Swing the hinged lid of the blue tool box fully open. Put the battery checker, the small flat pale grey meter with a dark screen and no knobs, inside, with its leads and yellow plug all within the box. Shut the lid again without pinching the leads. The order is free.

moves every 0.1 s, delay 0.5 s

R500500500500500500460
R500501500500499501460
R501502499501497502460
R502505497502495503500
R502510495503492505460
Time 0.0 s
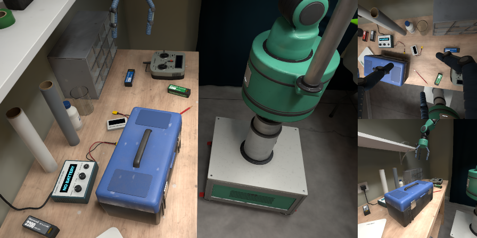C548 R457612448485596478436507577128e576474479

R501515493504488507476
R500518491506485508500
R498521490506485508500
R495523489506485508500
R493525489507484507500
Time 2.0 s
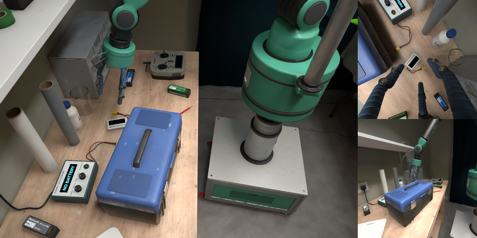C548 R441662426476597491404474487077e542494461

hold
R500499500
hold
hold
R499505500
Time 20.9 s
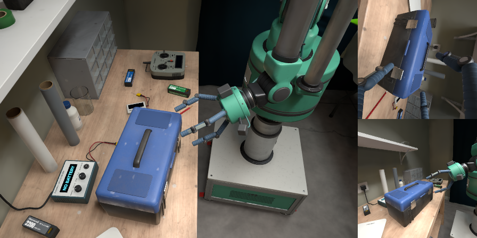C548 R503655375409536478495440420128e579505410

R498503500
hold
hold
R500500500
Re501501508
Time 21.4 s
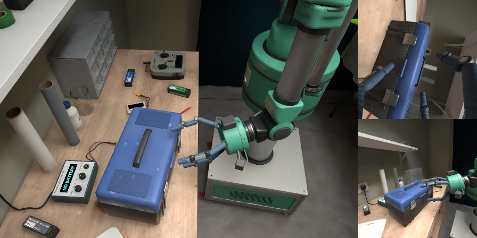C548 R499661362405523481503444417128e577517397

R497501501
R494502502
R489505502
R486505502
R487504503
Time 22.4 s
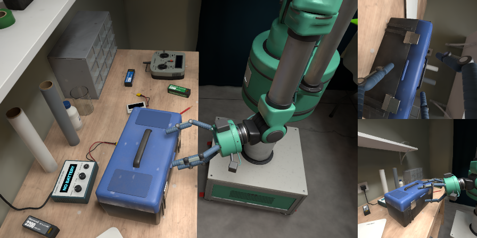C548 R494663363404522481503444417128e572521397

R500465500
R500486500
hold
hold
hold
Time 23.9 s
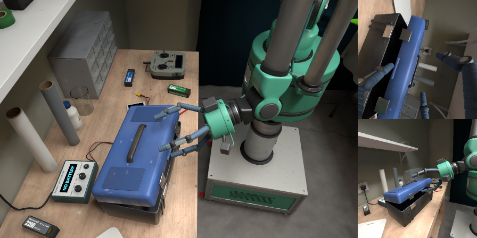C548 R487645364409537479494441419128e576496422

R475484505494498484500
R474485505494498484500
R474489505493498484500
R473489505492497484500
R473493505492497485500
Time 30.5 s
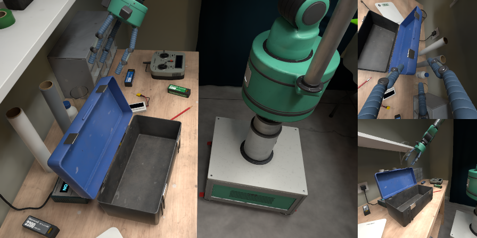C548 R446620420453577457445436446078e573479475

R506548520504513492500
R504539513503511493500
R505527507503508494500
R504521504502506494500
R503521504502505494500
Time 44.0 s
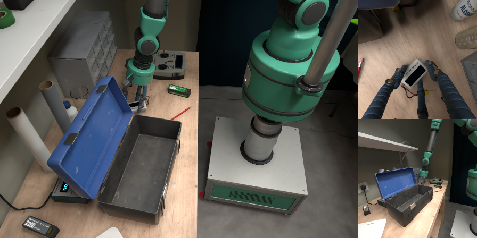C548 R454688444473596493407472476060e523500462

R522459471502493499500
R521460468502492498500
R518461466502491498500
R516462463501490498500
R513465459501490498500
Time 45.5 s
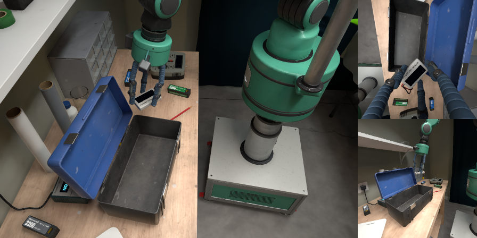C548 R473637391479597488425476439060e565478453

R500508482
R500504492498498501500
hold
R500500500500500500500
hold
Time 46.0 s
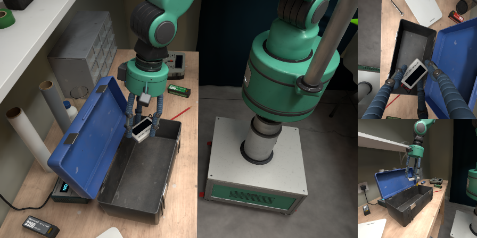C548 R473644370481597482432474431060e559483443

R500500500
hold
hold
hold
R500499501
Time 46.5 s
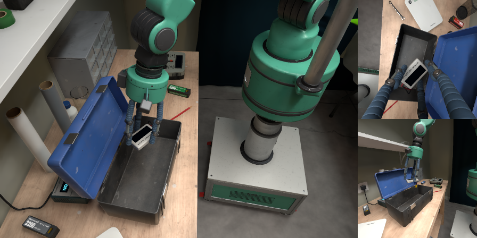C548 R473645367481596480434472430060e557485440

hold
hold
hold
hold
hold
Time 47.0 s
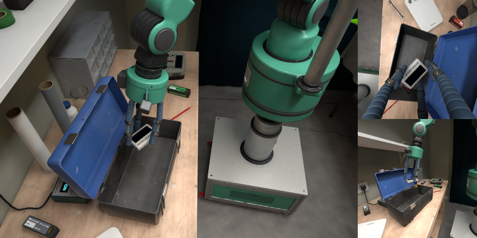C548 R473645367481596480434472430060e557485440

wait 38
R500500500
R500505499
R500512498
R500524496
R499533495
R498543493
R497547492
R496548491
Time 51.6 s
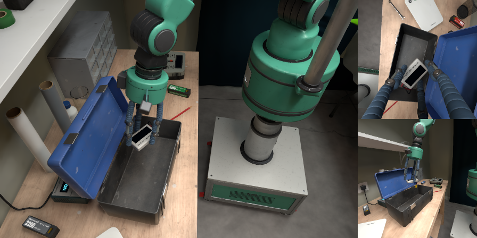C548 R473647367481596480434473430060e557485440

R495546491
R494542492
R493537493
R495531494
R497525496
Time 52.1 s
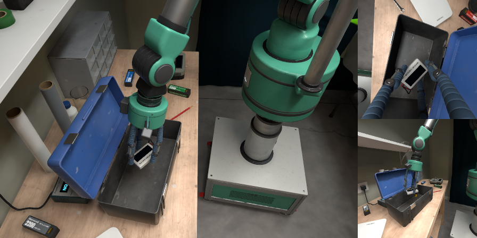C548 R471670362481596481434473430060e544497428

R498517498
R499510499
R500507500
R500504500
hold
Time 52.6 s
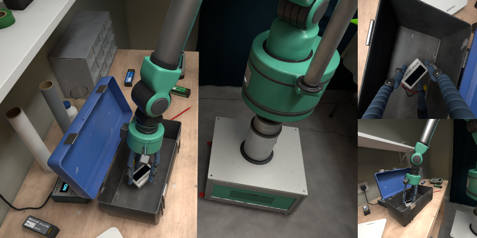C548 R469689359481596480434473430060e534510419

hold
R501500501
hold
hold
hold
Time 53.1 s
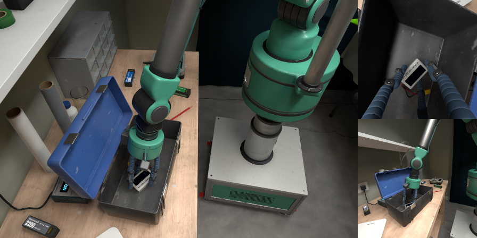C548 R468693359481596480434473430060e533513417

hold
R500500500500500500512
hold
hold
R500499500
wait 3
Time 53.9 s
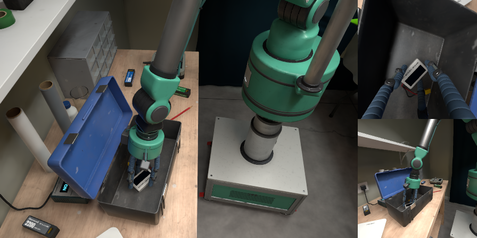C548 R468693359481596480434473430060e533513417

hold
R501494500
R501487501
R501475502
R500466503
R498456505498499502500
R495451508497499504500
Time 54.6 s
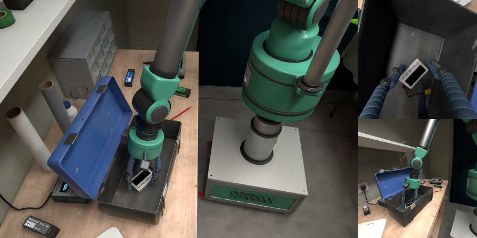C548 R468693359481596480434473430072e533512417

R492449511496499506500
R489450511495498507500
R490450511495497509500
R491449511495497510519
R493448510495496511500
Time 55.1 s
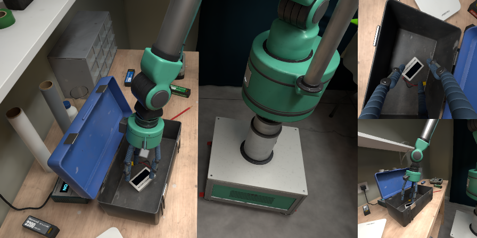C548 R469679360480596479434471430072e539503424

R493450510496496512500
R494457509497497511500
R494465508498498510500
R492470508499498510500
R486470510500498512500
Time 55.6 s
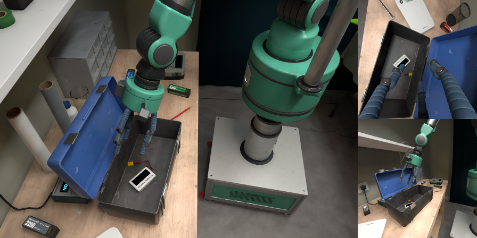C548 R464651366467589469443455431072e553488440

R478470514501498514500
R468481518503499514500
R463493518505501512500
R461508515505502509500
R463518511504503506500
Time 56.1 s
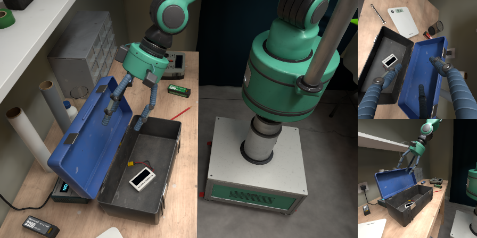C548 R460628370451578462459441431091e568478453

R470524504503502504500
R476526498
R481525496
R485521495
R490516496
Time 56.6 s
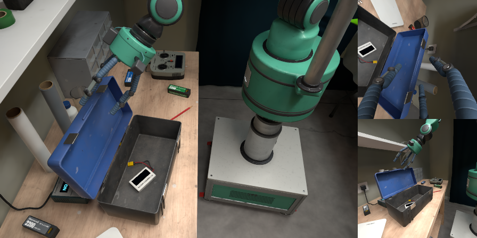C548 R444622378436569466471438427091e564479453

R493509497
R497505499
hold
hold
hold
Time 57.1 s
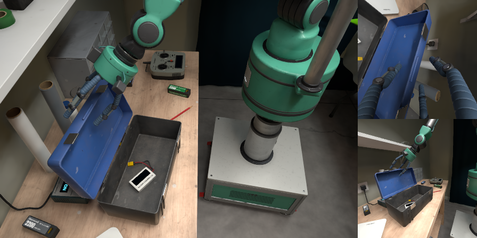C548 R431634377434568469472439426091e551487446

R503498499
R506496498
R513493497
R520492496501501499500
R528490495501502497500
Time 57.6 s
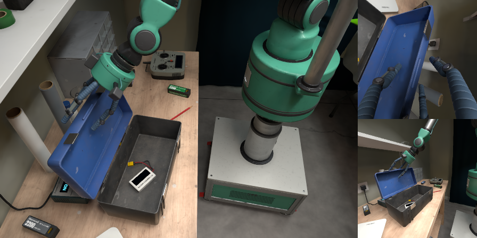C548 R429637377433568469472439426091e548489444

R533488492501502496500
R538489492502502495500
R541490491502502495500
R543492491502501495500
R545492491501501497500
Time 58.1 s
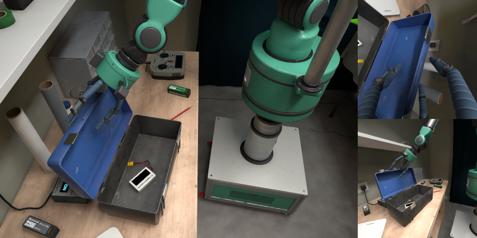C548 R434635376434568469471439426091e552487445

R545494491501501500500
R539503492502500505500
R532513493503500509500
R530521493503500512500
R532526492503500515500
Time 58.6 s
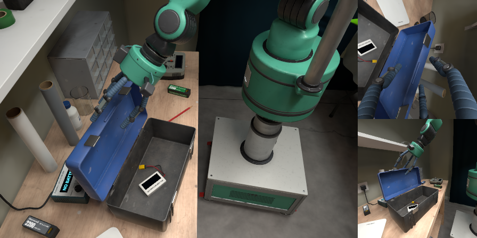C548 R455629371438574474464443426091e566480447

R533532492503500517500
R531536492503499518500
R528539493503499518500
R525541495503499517500
R519539496503500516500
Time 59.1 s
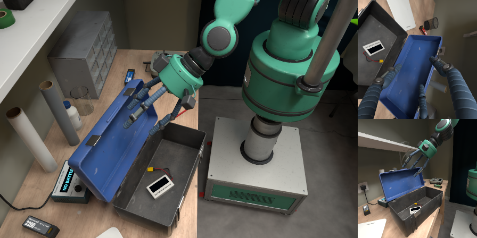C548 R475632367430567477470443424091e575479442

R513533498502500513500
R507526498502500508500
R503520499501500504500
R501515500
R501513500
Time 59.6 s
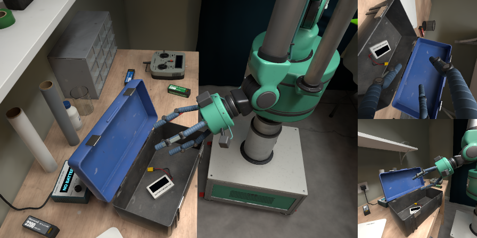C548 R490651364412544480489441420091e572496412

R501514501
R501514501
R500514501
hold
hold
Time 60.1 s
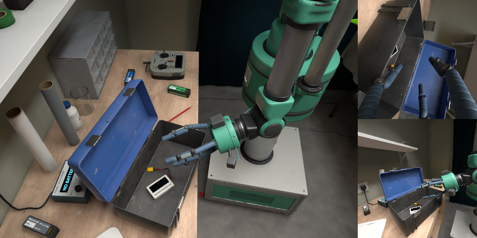C548 R494663363407532481496442419087e570513394

hold
R501509502
R502505502
R505497502
R507489503
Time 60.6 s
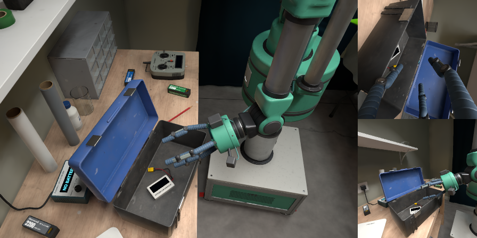C548 R495664363409537480494442419085e570511396

R506489502500500506500
hold
hold
hold
hold
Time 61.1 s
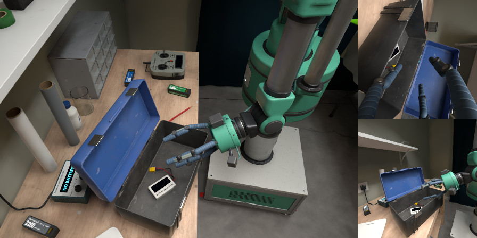C548 R496663363409536481494442419091e572510396

hold
hold
hold
hold
hold
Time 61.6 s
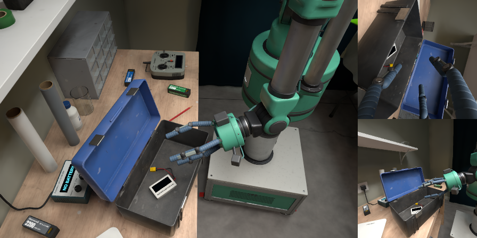C548 R497661364407532481497442419091e573511395

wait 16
R501497500500500500537
R508484502500500499500
R515469503499500496500
R517459504498500492500
R500500500500500500500
hold
hold
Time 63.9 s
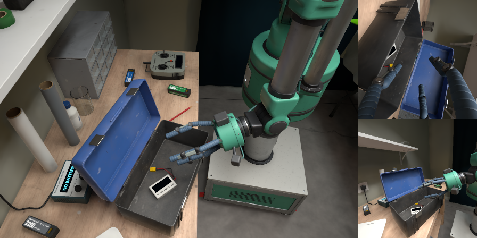C548 R498660364407532481497442419091e575508397

hold
hold
hold
R501497503499500498500
R500498500498500496500
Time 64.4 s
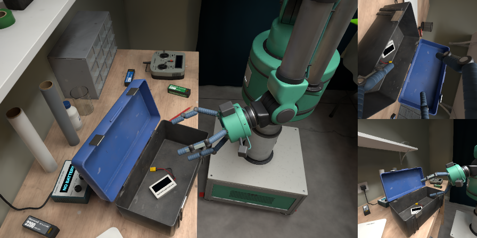C548 R500655363408534481496442419128e577504401

R499498500497500492500
R500496501496500488464
R501497500495501485500
R503498499495502483500
R506501498495503482500
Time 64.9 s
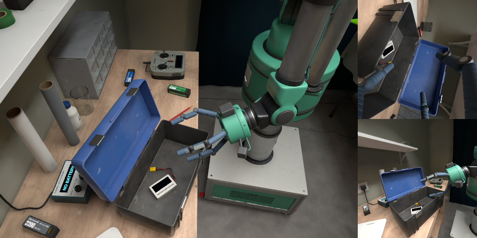C548 R500654364408535480495441419128e577503402

R508503498496504482500
R511505497496504482500
R512505496496505481500
R513507495497505481500
R516508491497504482500
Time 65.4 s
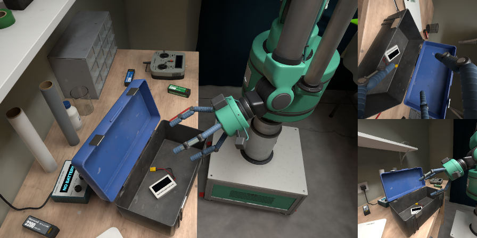C548 R501653364417552478481438424115e578493415

R521511486497504483500
R525515481497503484500
R530520474498502485500
R530523472498502486500
R525528476499502489500
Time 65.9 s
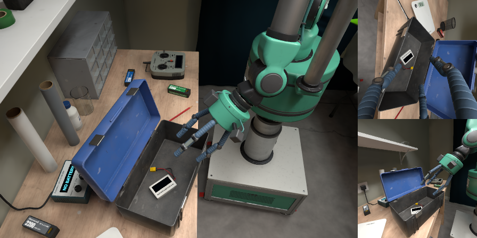C548 R507656362437575480455443431092e579485426

R516531483500502492500
R505533493501502496500
R498533499502503500500
R494530502502503502500
R494526503502503503500
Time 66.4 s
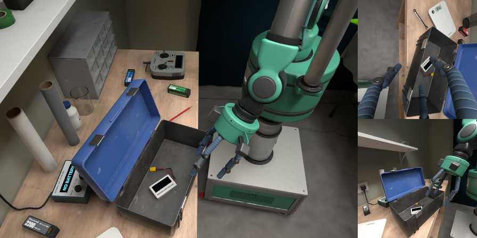C548 R520665351459589479437456437092e578487421

R495518503
R497511501501501502500
R498504501
hold
hold
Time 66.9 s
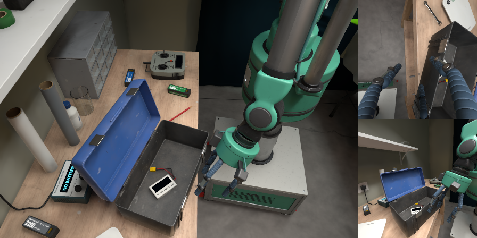C548 R523683347462591484431461439092e573500405

hold
R499500502
R497501503
R495501504
R493501503
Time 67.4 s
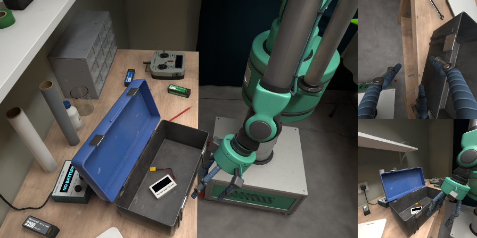C548 R522687348460590486431460440092e572502402

R491501504
R491502505500499500500
R493502504
R496500503
hold
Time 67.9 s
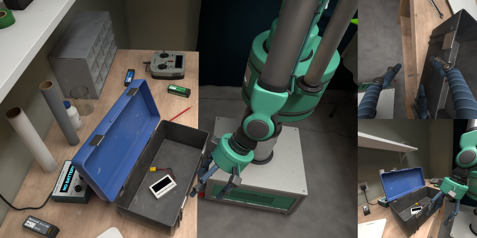C548 R520688349460590486431460440092e571502403

hold
hold
R499500501500499500500
R497500502
R495500504500498500500
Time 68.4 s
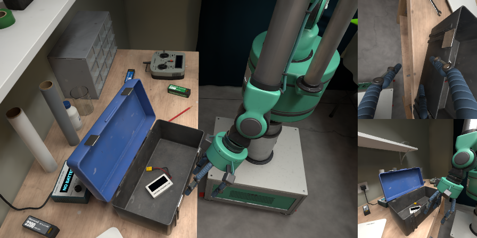C548 R517688351460591486431460439092e568503404

R493501506500497500500
R492501508500497500500
R491501508500497500500
R490501508500497500500
R489500508500497500500
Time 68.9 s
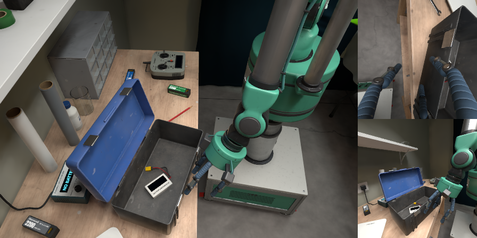C548 R516688352460591485432460439092e568503404

R490501509500497500500
R490501508500497500500
R490501508500497500500
R490501508500497500500
R491501508500497500500
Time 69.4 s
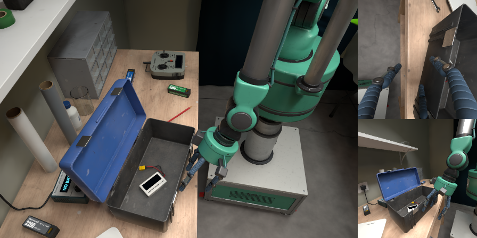C548 R511689356461591483436460434091e564503408

R492500507
R494500504500499500500e494499501
R496500502500499500500
R498500501
hold
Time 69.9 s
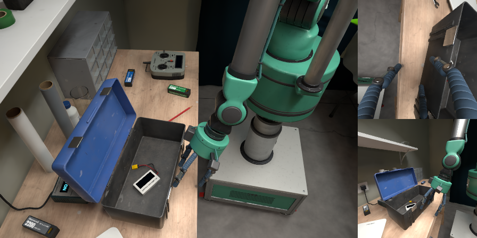C548 R506690360462591481439460431092e560503411

hold
hold
hold
R504496499
R509491499500499500500
